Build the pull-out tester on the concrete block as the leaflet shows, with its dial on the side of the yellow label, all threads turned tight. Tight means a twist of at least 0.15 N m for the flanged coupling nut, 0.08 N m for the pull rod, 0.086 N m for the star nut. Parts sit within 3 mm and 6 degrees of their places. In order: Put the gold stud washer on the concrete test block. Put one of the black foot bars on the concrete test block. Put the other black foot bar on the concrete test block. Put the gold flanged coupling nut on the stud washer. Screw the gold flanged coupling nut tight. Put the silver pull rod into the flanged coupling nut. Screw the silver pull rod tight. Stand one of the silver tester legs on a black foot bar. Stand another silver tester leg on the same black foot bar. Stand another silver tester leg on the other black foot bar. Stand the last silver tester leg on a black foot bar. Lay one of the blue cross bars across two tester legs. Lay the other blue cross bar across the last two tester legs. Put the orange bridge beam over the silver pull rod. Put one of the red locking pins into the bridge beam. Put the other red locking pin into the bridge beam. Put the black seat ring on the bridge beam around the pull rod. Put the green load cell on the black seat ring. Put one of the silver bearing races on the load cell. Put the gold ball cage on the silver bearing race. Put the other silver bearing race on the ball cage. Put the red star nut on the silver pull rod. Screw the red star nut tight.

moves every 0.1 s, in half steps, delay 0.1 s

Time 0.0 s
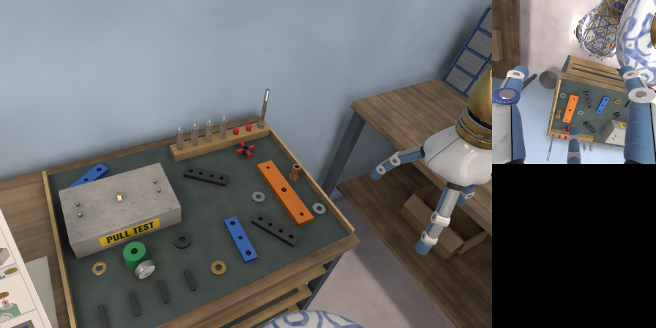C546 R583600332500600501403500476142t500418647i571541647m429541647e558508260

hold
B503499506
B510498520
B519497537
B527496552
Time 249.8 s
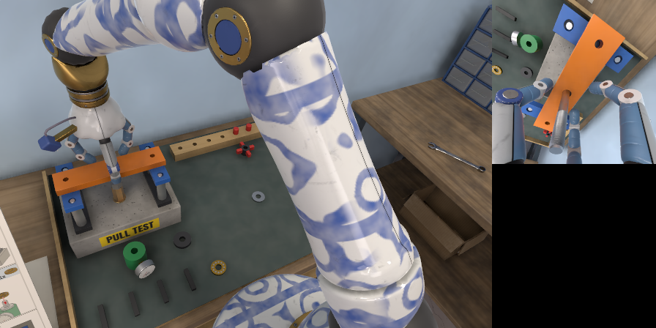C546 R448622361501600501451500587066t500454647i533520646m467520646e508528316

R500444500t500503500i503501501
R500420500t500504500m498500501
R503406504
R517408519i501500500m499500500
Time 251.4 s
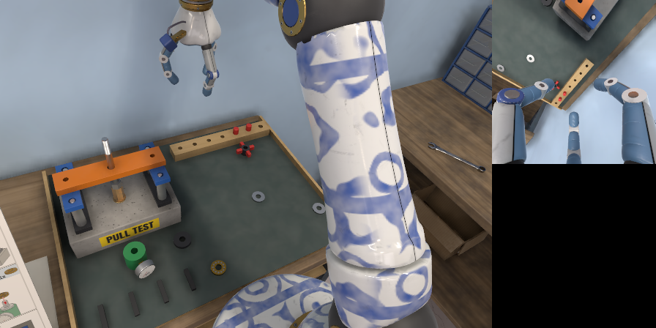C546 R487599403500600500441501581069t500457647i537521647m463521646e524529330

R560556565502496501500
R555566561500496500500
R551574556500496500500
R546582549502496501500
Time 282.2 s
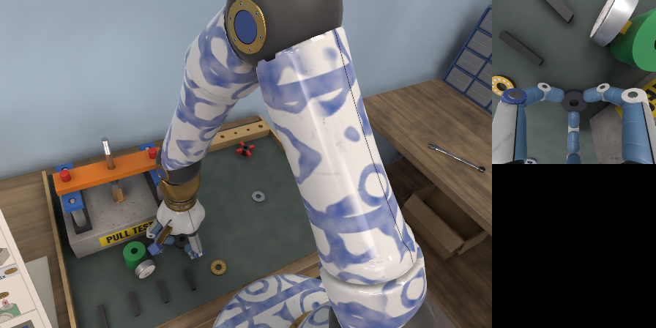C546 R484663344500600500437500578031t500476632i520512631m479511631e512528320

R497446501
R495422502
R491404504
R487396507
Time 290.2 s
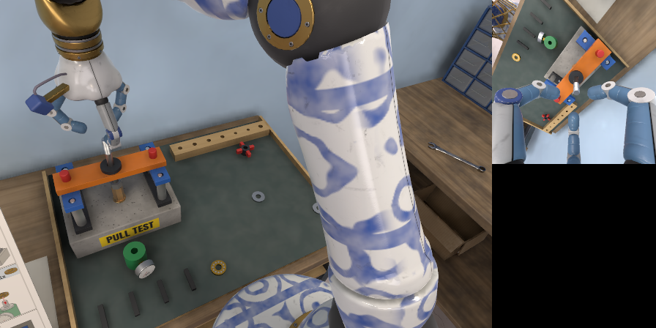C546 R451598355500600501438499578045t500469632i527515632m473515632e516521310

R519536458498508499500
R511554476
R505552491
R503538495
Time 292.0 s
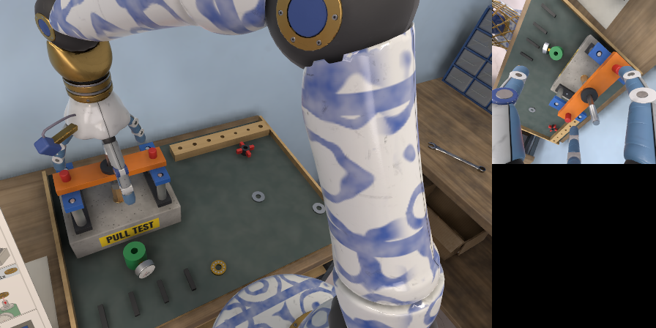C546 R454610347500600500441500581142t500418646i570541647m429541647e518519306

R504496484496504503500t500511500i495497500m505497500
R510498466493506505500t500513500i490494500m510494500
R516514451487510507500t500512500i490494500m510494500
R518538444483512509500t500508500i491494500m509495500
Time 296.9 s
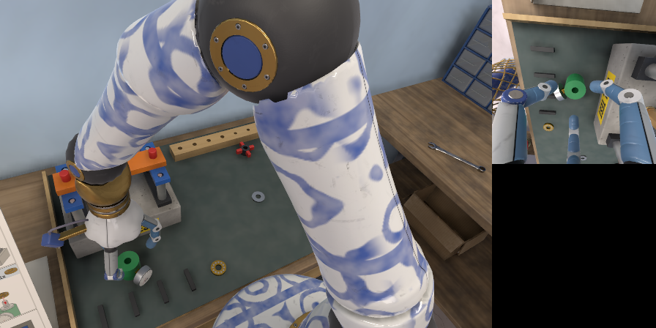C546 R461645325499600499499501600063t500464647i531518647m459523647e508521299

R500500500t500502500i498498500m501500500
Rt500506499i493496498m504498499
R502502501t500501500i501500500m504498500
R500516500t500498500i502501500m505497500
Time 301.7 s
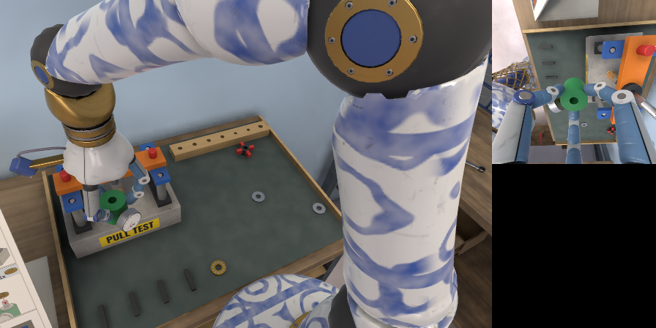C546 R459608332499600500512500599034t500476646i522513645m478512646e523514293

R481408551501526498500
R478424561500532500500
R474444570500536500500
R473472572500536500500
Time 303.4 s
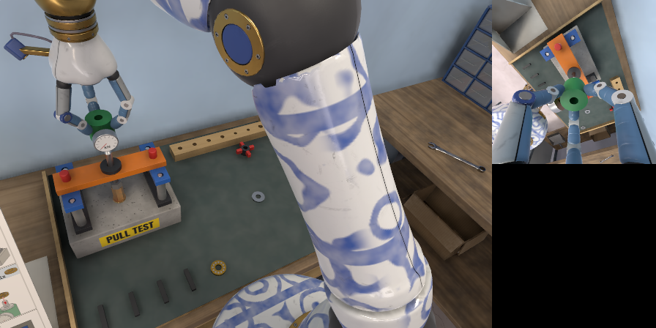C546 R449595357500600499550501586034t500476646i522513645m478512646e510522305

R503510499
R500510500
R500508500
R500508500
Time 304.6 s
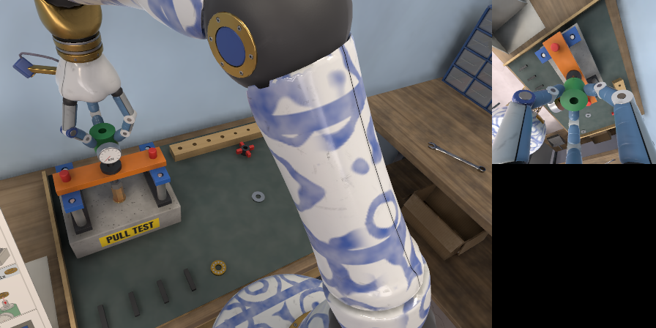C546 R450602357500600499550500586034t500476646i522513645m478512646e509523305

R501510498
R503508499
R502508501
R500508500
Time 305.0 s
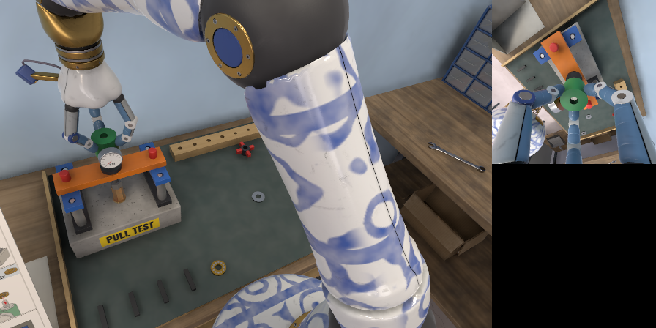C546 R450605357500600499550500586034t500476646i522513645m478512646e509523305

R500508500
R501508498
R501508498
R500508500
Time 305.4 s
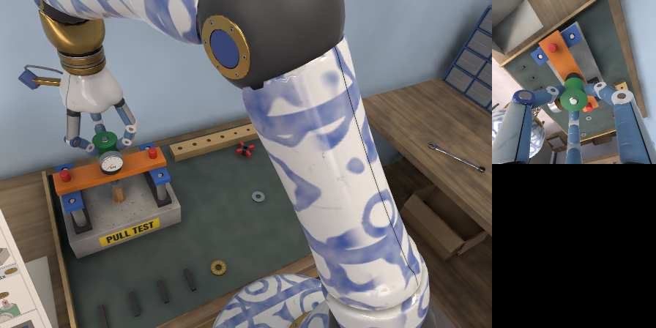C546 R450607357500600499550500586034t500476646i522513645m478512646e508523305

R500508500
R502508501
R501508498
R500508500
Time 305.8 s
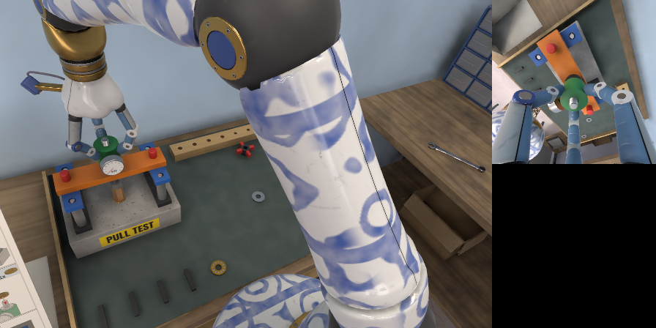C546 R450610358500600499550500586034t500476646i522513645m478512646e508524306

R500508500
R502510501
R503510499
R501508498
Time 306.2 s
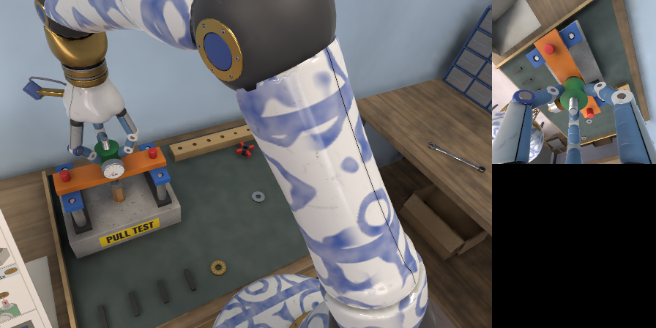C546 R450612358500600499550500586034t500476646i522513645m478512646e507525306

hold
R500496500
hold
Rm523486486
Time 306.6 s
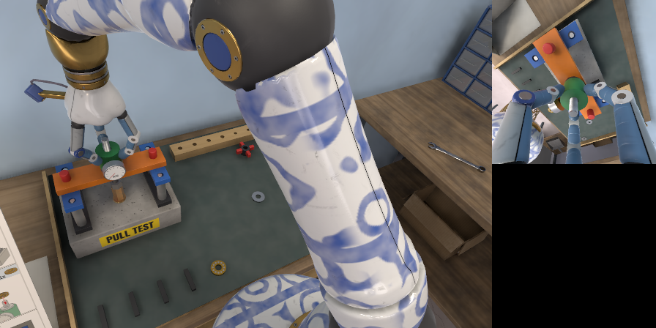C546 R450613358500600499550501586034t500476646i522513645m478513646e507525306

hold
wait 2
R500498500t500509497i489494496m513493495
Rt500501500i499500500m501500500
Rt500499500i501500500m499500500
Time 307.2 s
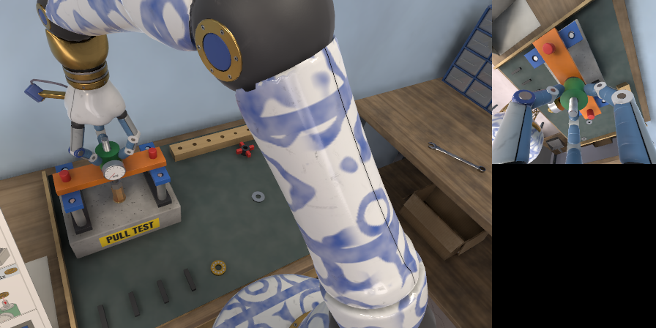C546 R450612358500600499550501586036t500475646i524513646m477513647e507525306

R501496498t500499500i501501500m499501500
Rt500498499i501501499m499501499
R500496500t500498499i502501499m498501499
R500494500t500495500i504502500m496502500
R500490500t500495501i504502501
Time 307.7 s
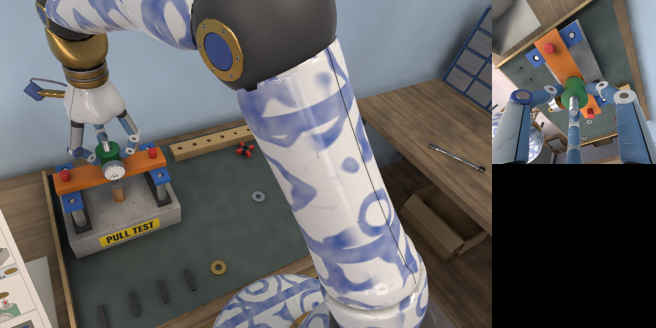C546 R450612358500600499550501586041t500472646i526515645m475514646e507524306

R500474500i502501501m497502501
R502454501
R510432503t500499500
R522422505
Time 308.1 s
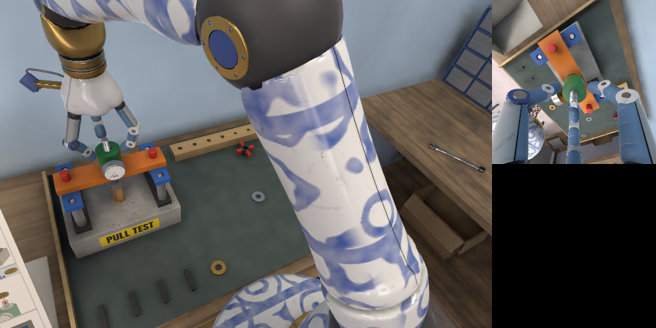C546 R450606357500600499550501586049t500468647i528516646m472516647e508523305

R542446512
R556482515i500501500
R546514512
R527528506
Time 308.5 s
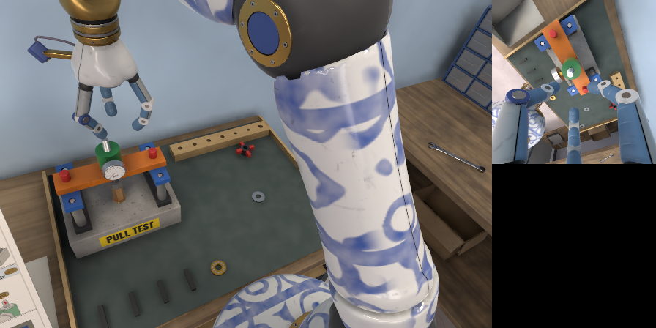C546 R458596360500600499550501586049t500467646i528516646m472516647e515519304

R511522501
hold
hold
hold
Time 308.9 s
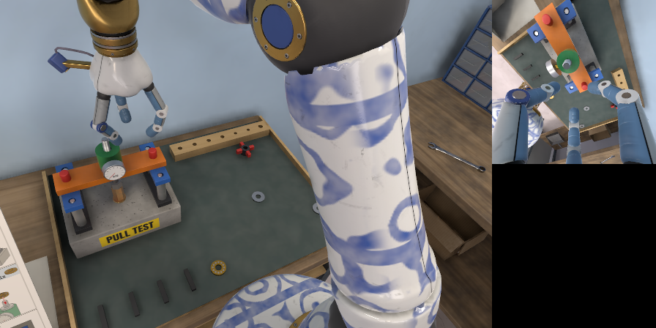C546 R461600360500600499550501586049t500467646i528517646m472517647e516519304

Rm499500500
Rt500493503i506503503m493504502
Rt500481504i520511504m480511504
Rt500461502i533519502m468519502
Rt500462498i535520497m466520497
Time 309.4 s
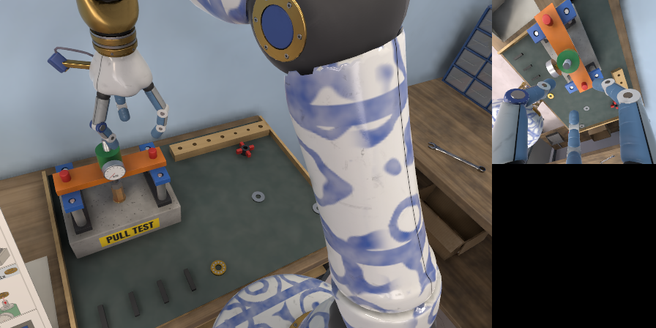C546 R461600360500600499550500586092t500446651i547527651m453527651e516519304

Ri524514496m476514496
Rt500486496
hold
hold
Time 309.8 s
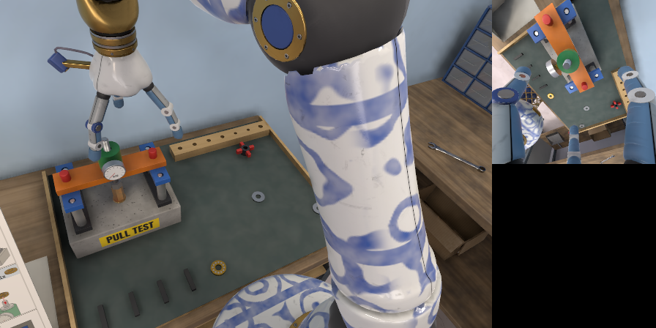C546 R461600360500600499550500586142t500418646i570541647m430541647e516519304

Rt500499500
R503498502t500506501i498499500m502498500
R519496506t500514501i493496500m507496500
R540494511i491494499m509494499
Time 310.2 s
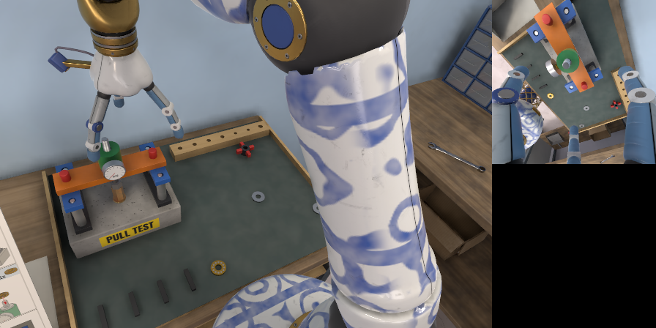C546 R463599361500600499550500586138t500424647i567539647m433539647e517518304

R565498516t500509499i491495499m509495499
R582506521t500505499i491495499m509495499
R590518523500500500500t500505500i490494500m510494500
R590526523t500505500i489494500m511494500
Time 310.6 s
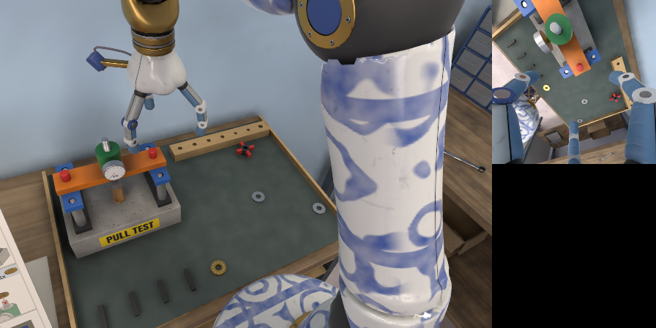C546 R476600365500600500550500586115t500434647i557533646m443533646e523516303

R589534522t500506500i489494500m511494500
R584540522t500507500i489494500m510494500
R581548520t500508500i489494500m510494500
R578554521t500508500i490494496m510494496
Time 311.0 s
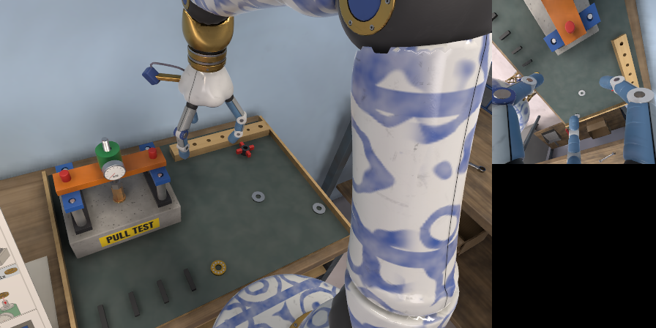C546 R497610370500600499550501586087t500443647i542524647m458524647e530514304

R574560519t500509500i490494491m510494492
R568564517t500509500i489494487m511494488
R563568515t500510498i491494490m510494490
R558574514t500511492i497498494m504498494
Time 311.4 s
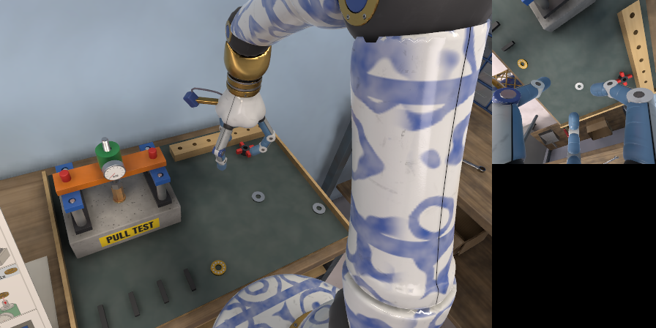C546 R512623374500600499550501586057t500454646i528516634m472516635e530516309

R552580513t500512489i497498499m503498498
R546582512t500512489
R539582508t500508496i497499499m503498498
R531580506t500503501i492495496m509495496
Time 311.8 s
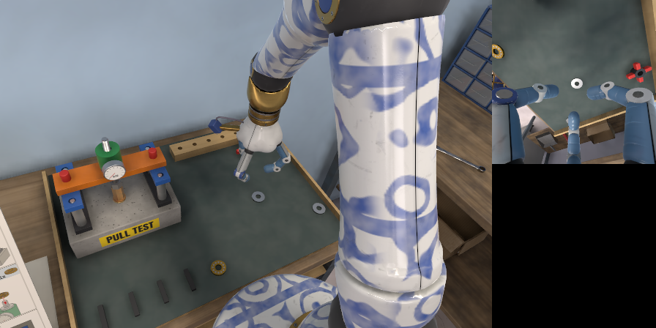C546 R522641377500600499550501586043t500470634i525514633m475514633e528521320

R522572505t500496502i501500500m501500500
R516560504t500500497i502501501m498501501
R509542500t500501497i502502501m497502501
R504526500t500504498i495497498m504497498
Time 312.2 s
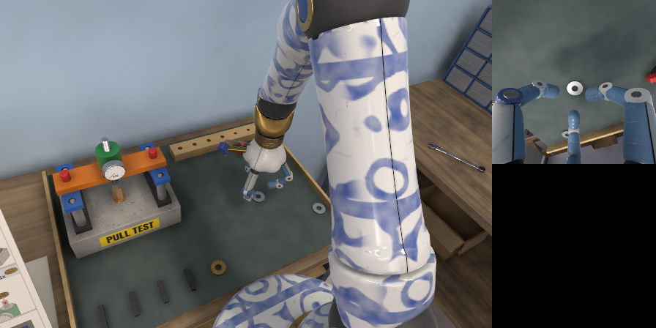C546 R525654377501600499550500586041t500469634i524514632m476514632e527527329

R502512501t500500499i501501500m499501500
R502504501t500502498i499500500m501500500
Rt500500499i504502501m497502501
Rm498501501
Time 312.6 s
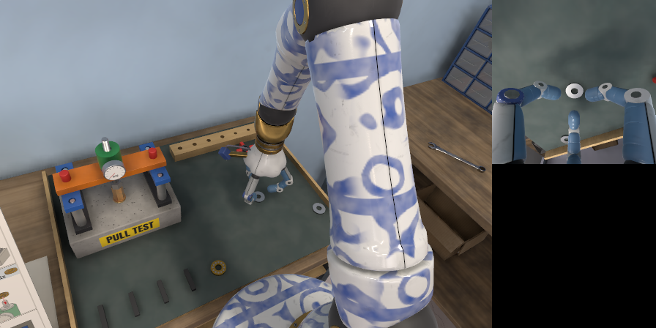C546 R526656378500600500550500586039t500471632i523514632m477513632e527528330

R498502499499502502500i502501501
R500520500
R502536501
R503536502502500501500
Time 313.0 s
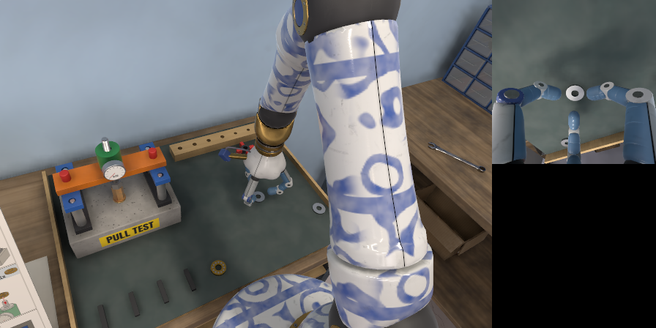C546 R526659377500600499551501586042t500471632i525515633m476514632e527529331

R500524500
R500512500
R500504500
hold
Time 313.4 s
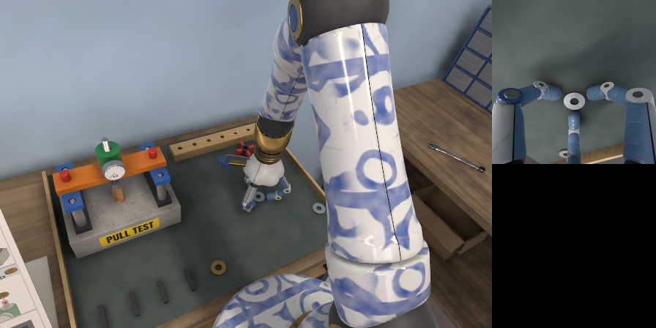C546 R526663378499600500551500586041t500471632i525514632m476514632e527532335

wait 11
Rt500506500i496498500m504498500
hold
Ri496497500m504498500
Rt500503500i496497500m504498500
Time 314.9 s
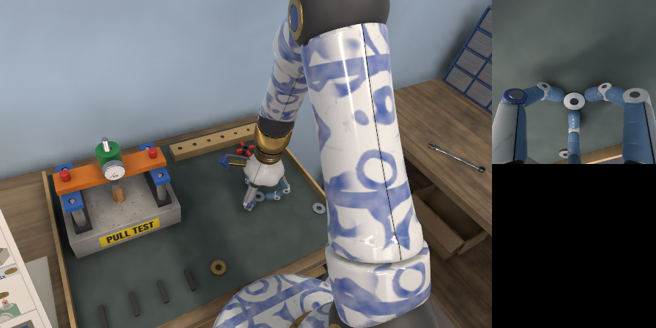C546 R526663378499600500551500586033t500476632i522513632m479513632e527532335

Ri496498500m504497500
Rt500503500i496498500m504497500
Rt500503500i496498500m499500500
Rt500503500i501500500m499501500
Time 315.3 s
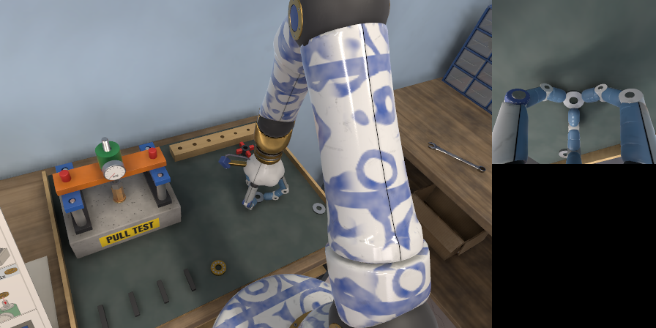C546 R526663378499600500551500586026t500479633i518510633m482510633e527532335

Rt500500499i498499498m503498498
Rt500501498i495497496m506497497
Ri495497497
Ri496498499m504498499
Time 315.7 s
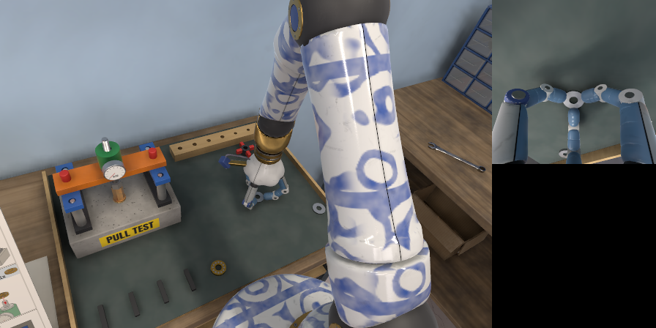C546 R526663378499600500551500586025t500479632i518510632m482510632e527532335

hold
Rt500502499
Ri495497498m505498498
R500500500t500503499i494497497m506497497
R500496500
R498482499
R497462498
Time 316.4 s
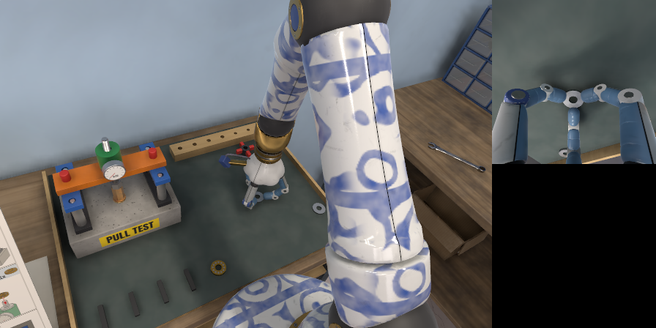C546 R526663378499600500551500586025t500479632i518510632m482510632e527532334

R489440496
R478420495
R467408493
R459406491
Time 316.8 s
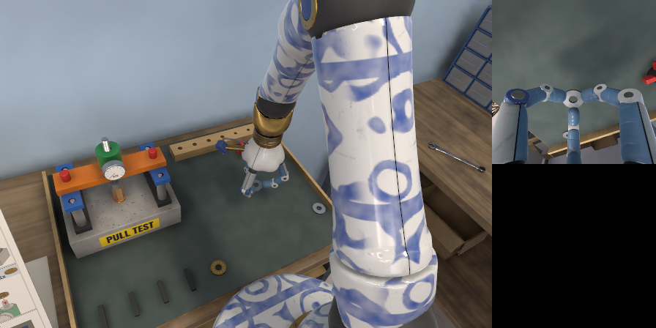C546 R522646377499600500551500586025t500479632i518510632m483510632e528523322

R451408489
R445412488
R437418485
R429424483
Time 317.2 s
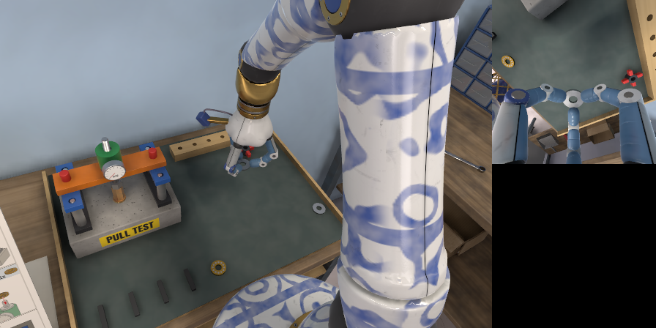C546 R512629374499600501551500586025t500479632i518510632m483510632e529517313

R423430482
R419436480498500499500
R418440479
R413448479
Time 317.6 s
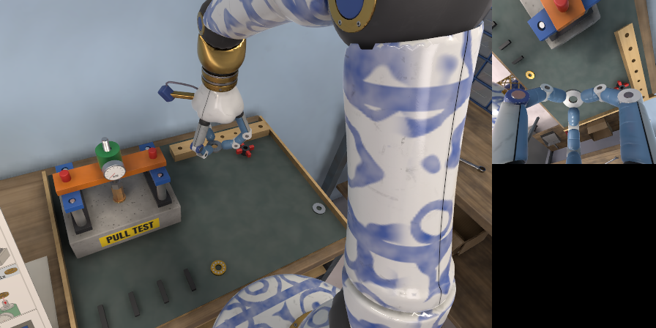C546 R493613369500600500551500586025t500479632i518510632m483510632e527515304

R409454479
R405460477
R404466476500500500500
R404472476
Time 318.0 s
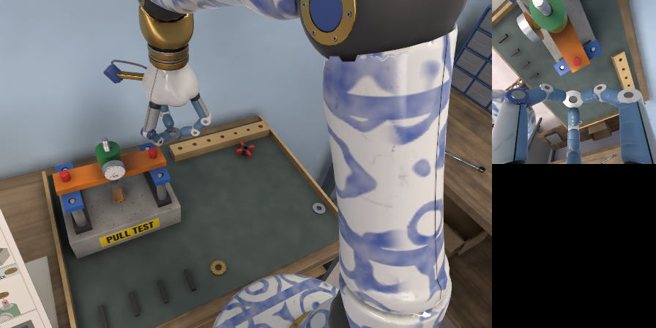C546 R473604364500600500551500586025t500479632i518510632m483510632e521517303

R405480477
R413490479i495496497
R427498482
R443504487
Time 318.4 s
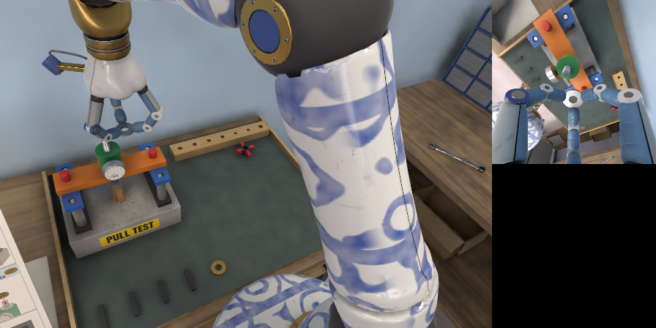C546 R455601359500600500551500586025t500478633i518509632m483510632e512521305

R464506491i496497498m504498498
Rt500503498i497498498m503498498
R498500499
hold
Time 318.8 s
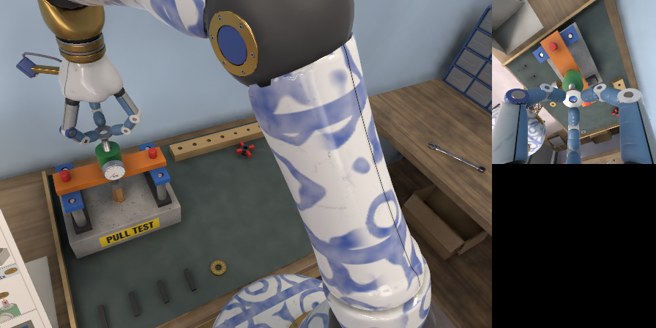C546 R450602358500600500551500586025t500478632i518509633m483510632e510523305

hold
R500502500
R501506498501500503500
R500510496502500505500
R500510496502500508500
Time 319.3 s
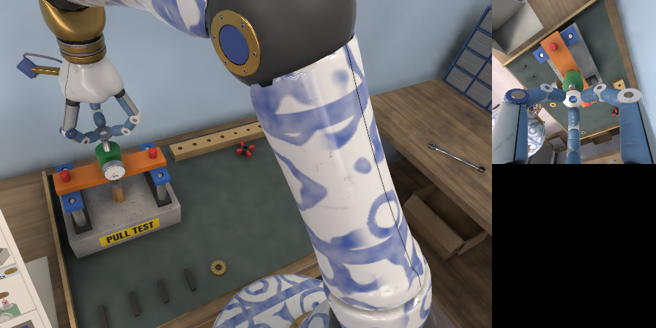C546 R450603358499600500551501586025t500478632i518509633m483510632e510522305

R499510497
R500510500
R500510500
R500510500
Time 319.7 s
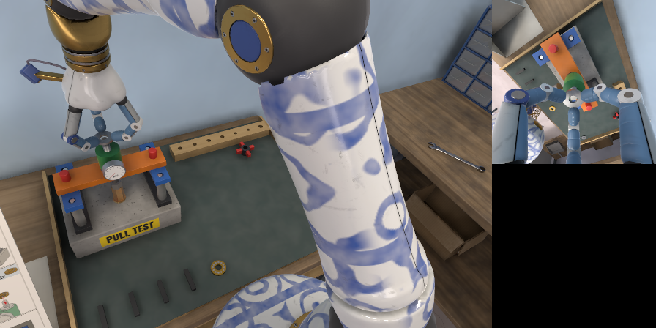C546 R450605358496600501551502586025t500478632i518509633m483510632e511522304

R500510500
R500512500
R500512500
R500510500
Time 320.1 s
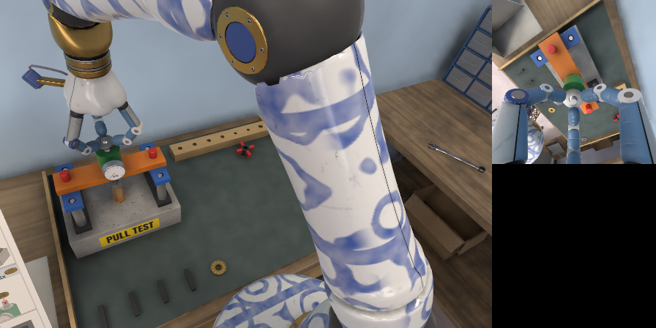C546 R450607358496600501551502586025t500478632i518509633m483510632e510522305

R502510501
R502512501
R500512500
R500510500
